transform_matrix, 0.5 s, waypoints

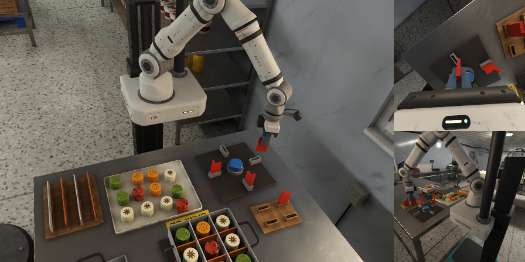R 477 312 153, 0 0 -100, 90 -43 0, 8. Base. Camera 1141 -291 933, -67 32 -67, 36 93 8
matrix: 0.426 0.905 0.002 0.477 0.905 -0.426 0.003 0.312 0.003 0.000 -1.000 0.153; gripper: 0.008
base: 0.000 0.000 0.000

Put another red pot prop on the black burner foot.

matrix: -0.050 0.999 0.000 0.460 0.999 0.050 0.004 0.312 0.004 0.000 -1.000 0.098; gripper: 0.000
